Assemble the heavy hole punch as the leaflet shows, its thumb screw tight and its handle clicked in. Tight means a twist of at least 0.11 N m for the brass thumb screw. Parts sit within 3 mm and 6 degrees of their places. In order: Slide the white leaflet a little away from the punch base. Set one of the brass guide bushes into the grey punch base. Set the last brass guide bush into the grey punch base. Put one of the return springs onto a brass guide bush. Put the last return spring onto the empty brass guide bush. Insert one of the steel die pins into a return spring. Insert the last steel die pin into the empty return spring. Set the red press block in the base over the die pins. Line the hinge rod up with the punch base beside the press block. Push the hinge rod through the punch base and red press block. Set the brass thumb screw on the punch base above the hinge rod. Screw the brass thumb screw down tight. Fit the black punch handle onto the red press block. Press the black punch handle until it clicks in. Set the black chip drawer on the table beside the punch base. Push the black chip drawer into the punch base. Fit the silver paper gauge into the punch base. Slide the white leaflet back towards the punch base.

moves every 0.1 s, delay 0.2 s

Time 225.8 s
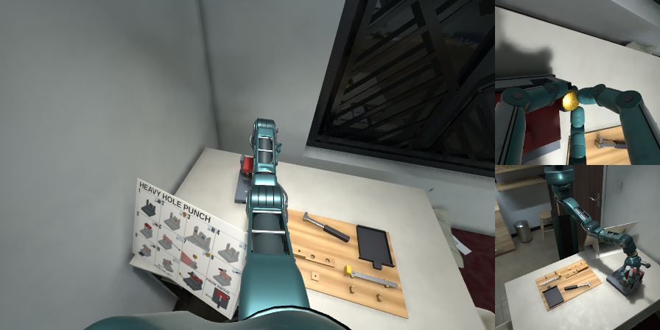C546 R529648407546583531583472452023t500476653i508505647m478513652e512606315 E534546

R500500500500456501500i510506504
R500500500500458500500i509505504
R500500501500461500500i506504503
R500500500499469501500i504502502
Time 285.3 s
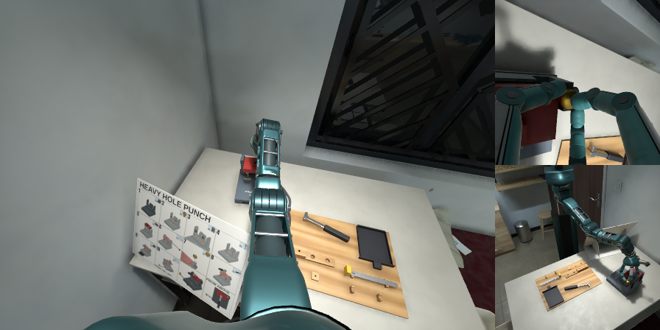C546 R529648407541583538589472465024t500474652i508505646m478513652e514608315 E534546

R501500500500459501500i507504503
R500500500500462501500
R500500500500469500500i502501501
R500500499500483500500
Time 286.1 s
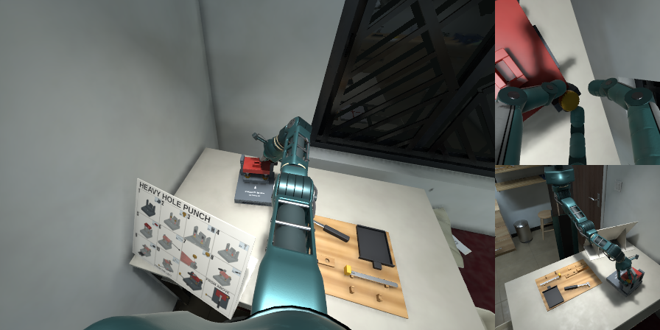C546 R528648408503583556589472537032t500475652i521512652m479512653e526595318 E534546

Rt500504500i497498500m504498500
R500500500500501500500t500505500i496498500m505497500
R500501499t500505500
R500501499500502500500t500505500i496498500m500500499
Rt500499500i496498500
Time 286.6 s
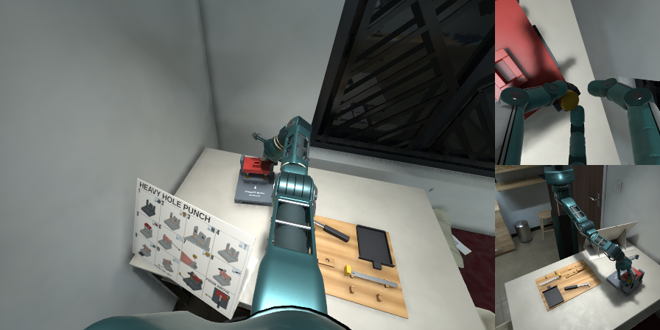C546 R528648408504583555589472536027t500479652i519511652m481511653e525596318 E534546

R499501500500502500500i496498500
R500501500500508500500t500508497i492496496m512493496
R500501500500520500500t500519491i482490488m523487488
R499501500500530500500t500519491i483490488m523487487
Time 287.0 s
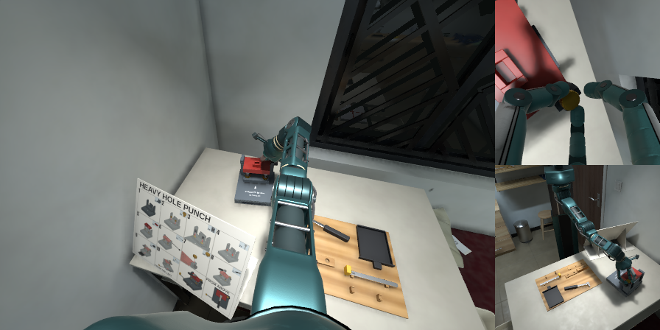C546 R528649407505583555590472533024t500479653i514508652m480512652e525599317 E534546

R499500500501534500500t500516493i492495495m518490491
R499500500501534500500t500515494i500500501
R499500500500534500500t500517492i500500501m521488488
R499500500500535500500t500520490i497498498m524486485
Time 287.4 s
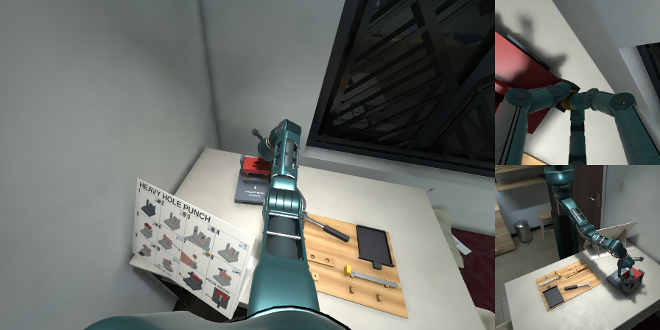C546 R528649407528583548596472492010t500481652i499499642m482510652e518608314 E534546

R499500500500535500500t500521488i494497495m526485483
R500500500500534500500t500523488i494496495m527484482
R500500500500534500500t500523487
R500500500501529500500t500522488i499499500
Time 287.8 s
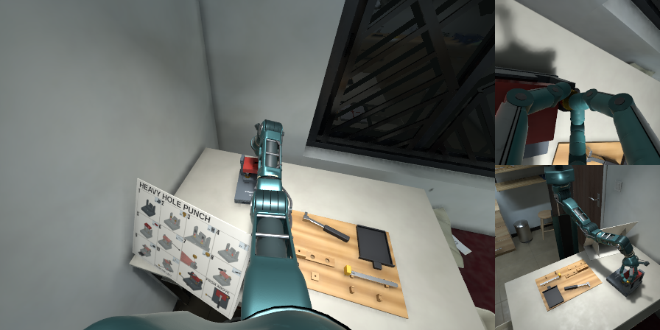C546 R529649407548583528580472447012t500482652i496498640m483510652e510604316 E534546

R499500500501516500500i501501501m526485483
hold
R500500500500501500500t500520490i503502502m524486485
Rt500520489i502501501
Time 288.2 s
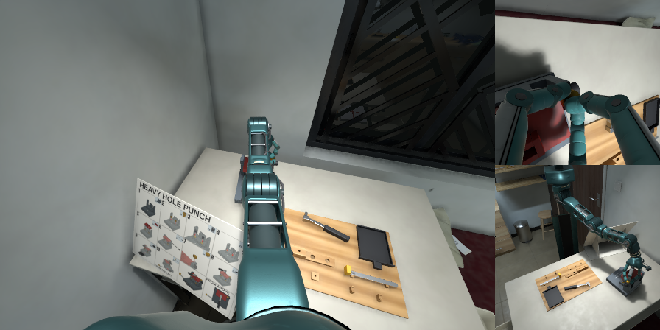C546 R529649407554583512559473424014t500482652i494497639m483510652e507596320 E534546

hold
Rt500513494m515491492
R501500500500500500500t500502499i499500500m503498499
R501499500500499500500t500499500m499500500
R501499500500498500500t500499500i501500500m499501500
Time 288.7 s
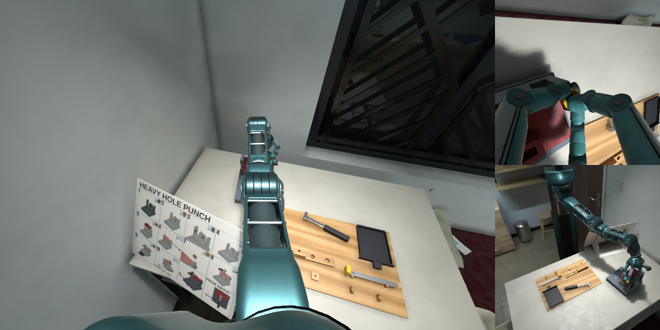C546 R529649407554583512559473424013t500481652i496498640m483510652e507596320 E534546

R501499500500493500500t500499500i502501500m498501500
R501499500500479500500t500498499i503502500
R501499500500467500500t500496499i512507505m496502499
R502500500500461500500t500497500i517510509m496502499
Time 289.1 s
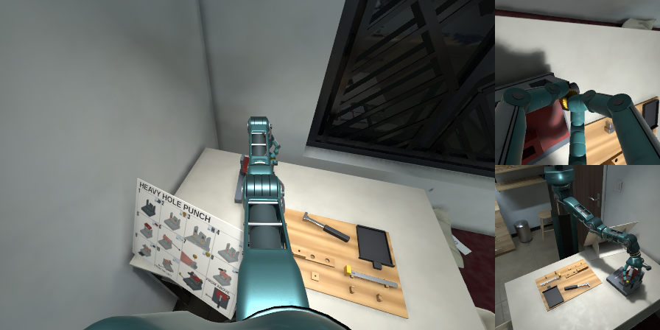C546 R529648407553583517566473430016t500478653i497498640m480512653e509602318 E534546

R501500500500458500500i518510510m497502500
R500500500500456500500i514508507m500500501
R500500501500456500500i509505504m502499500
R500500500499459500500i505503502m502499500
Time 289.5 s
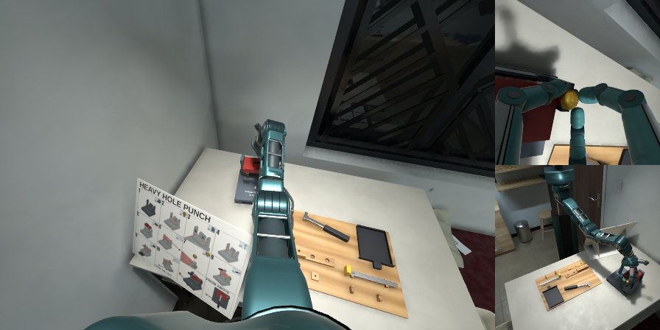C546 R528648407536583543593472477029t500475653i514508649m477514652e517608314 E534546

R500500500499462501500i503502501
R500500500500473501500
R500499499500488501500
hold
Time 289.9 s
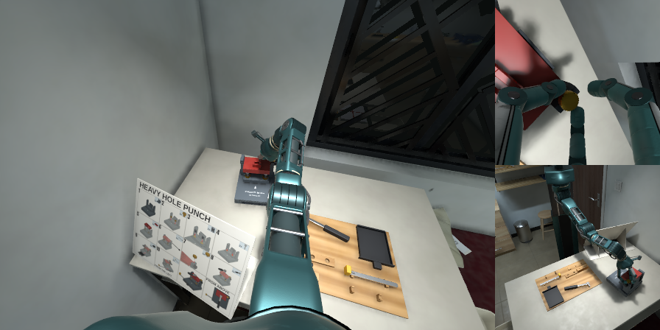C546 R528648408506583555591472531033t500475653i520512652m478513652e525596318 E534546

hold
Rt500501500
Rt500506500i496498501m504497500
R501501499500501500500
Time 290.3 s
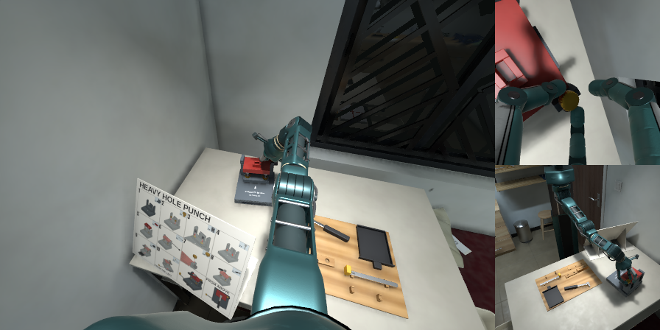C546 R528648408503583556589473536033t500475653i521512652m478513653e526595318 E534546

R500501499t500506500i496498500m505497500
R500501499500502500500t500501500i495497500m500500499
R499501500500503500500t500506497i493496496m508496496
R500502500500505500500t500515492i482490489m520489489
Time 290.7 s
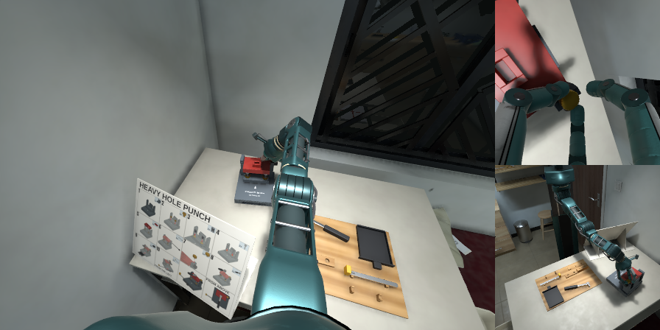C546 R528648407503583556589473535025t500480653i518510653m480511653e525597317 E534546

R500501500500515500500t500524487i474485481m530483481
R499500500500527499500t500524486i477487483m531482479
R499500500500534499500t500525486i488493491
R499500500500535500500i498499500
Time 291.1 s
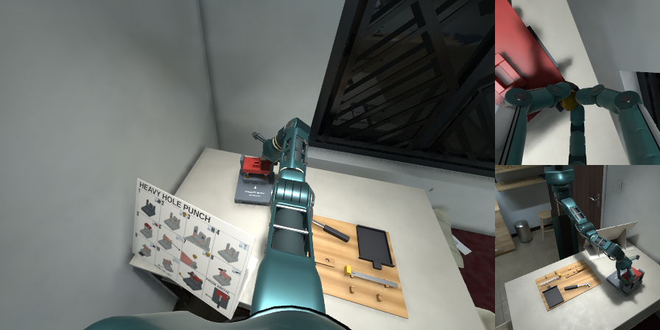C546 R528649407512583554594473521012t500482652i497498640m483510652e522604315 E534546

R499500500500535500500i502501504
R500500502501535500500t500524487i503502504
R501500503501535500500i502501502m528484481
R502500503501535500500t500522488m527485482
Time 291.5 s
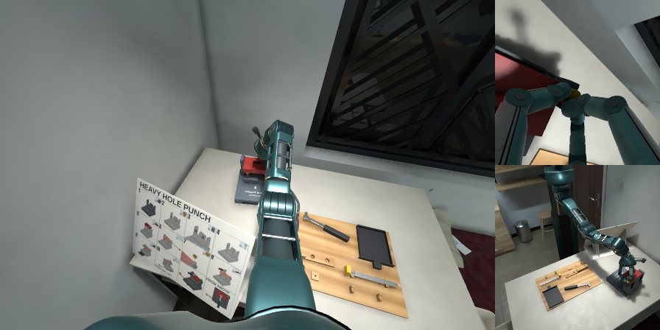C546 R528649407537584541592472473015t500482652i491495637m483510652e514608315 E534546

R505500504501536499500t500520489i501501501m525485483
R507499504501533499500t500519490i502501501m524486484
R508499503502521499500t500517491m522487485
Ri502501502m520488487
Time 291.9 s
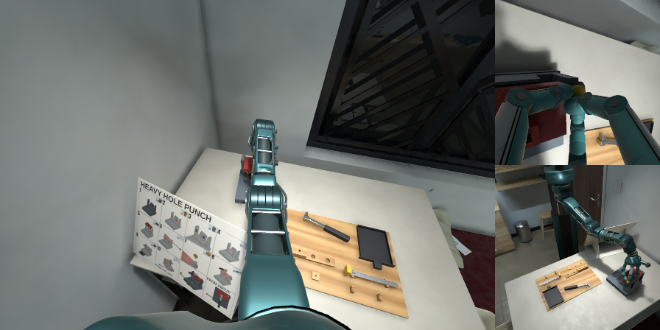C546 R528649406552584517568472432010t500485650i493496639m486508651e508599319 E534546

R510498502501502498500t500516492i502501501
hold
Rm519489488
R510498502501500499500t500512494m515491491
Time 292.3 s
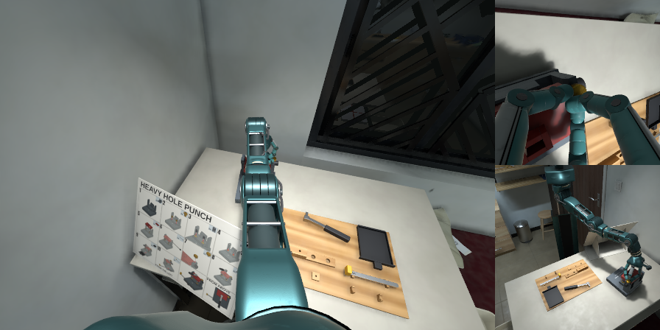C546 R527649406554584511558472424008t500485650i495497640m487508650e507596320 E534546

R508499501t500504498m505497497
R506499501500500500500t500499500m499500500
R504499501t500499500
R502500500t500499500i502501500m499501500
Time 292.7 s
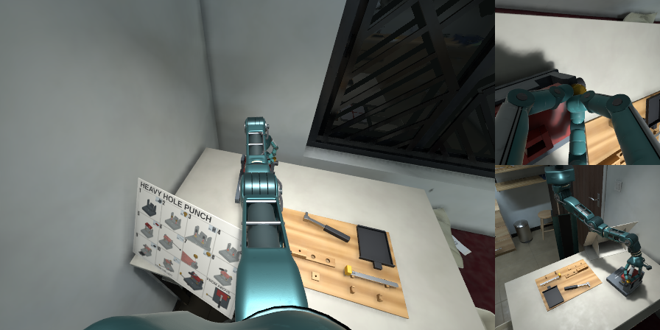C546 R527649406554583511558473423008t500484651i495497640m486508651e507596320 E534546

R501500500t500498500m499501500
R502500500t500494500i509505504m495503500
Rt500491501i518510509m493504501
R503500500t500493501i520511510m493504501
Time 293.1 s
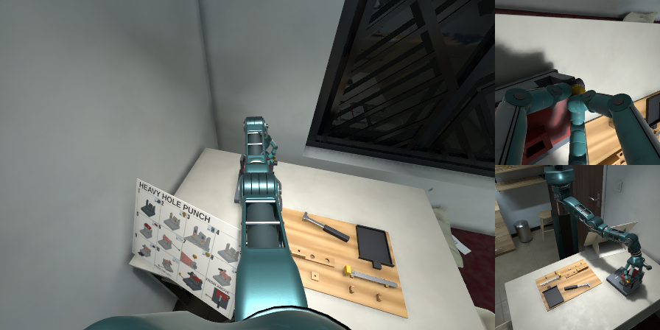C546 R526649406554584511558473423011t500482651i497498640m484510651e506596320 E534546

R504498500500498500500t500497501i517510508m497502501
R505498500500497499500i511506505m497501502
R505499501500493499500m500500501
R504499501500488500500i503502501
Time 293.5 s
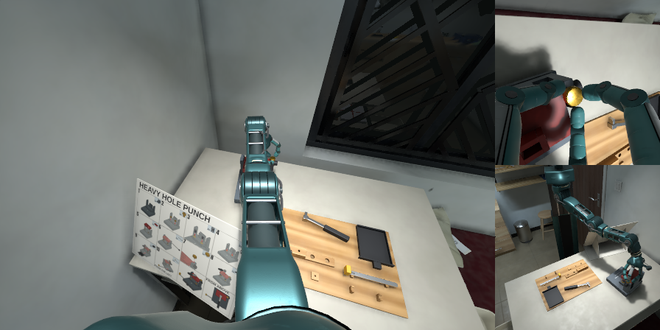C546 R528648406554583512559472424031t500474652i517510651m477513652e507597320 E534546

R503499500500477500500
R502500500500466500500
R501501501500460500500i501501500
R501500501500459500500
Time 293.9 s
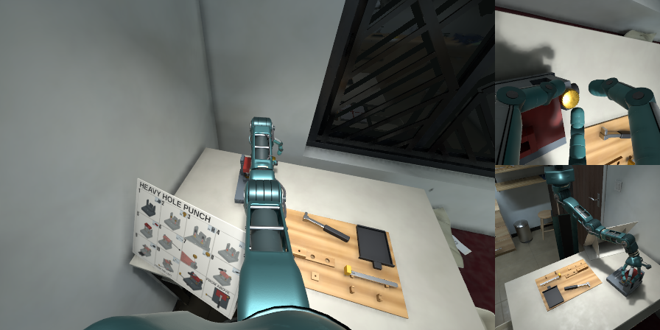C546 R529648407550583525576472442035t500474652i521512652m477513653e511606316 E534546

R501499500500459501500
R500500500500460501500
R500500500500461501500
R500501500499464500500
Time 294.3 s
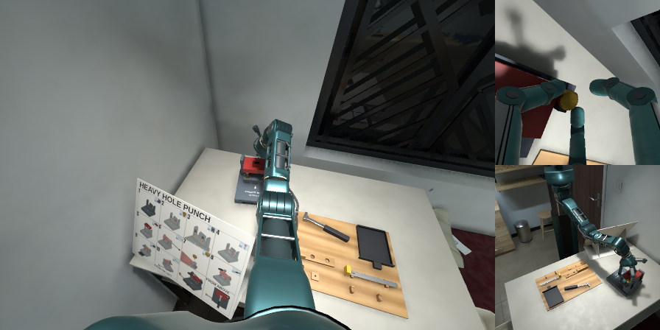C546 R528648408527583549596472495035t500474652i522513652m477513653e520606314 E534546

R500500500500475500500
R499499500500489500500
hold
hold
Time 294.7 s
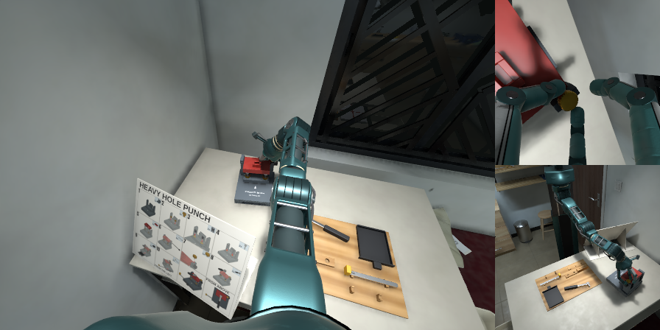C546 R527648408503583556589472536035t500474652i522513652m477513653e525596318 E534546

R501501499i499500500m502499499
R501501499t500506500i495497500m505497499
R501502499500501500500t500510500i491495500m505497500
R500501499500502500500t500507500i496498500
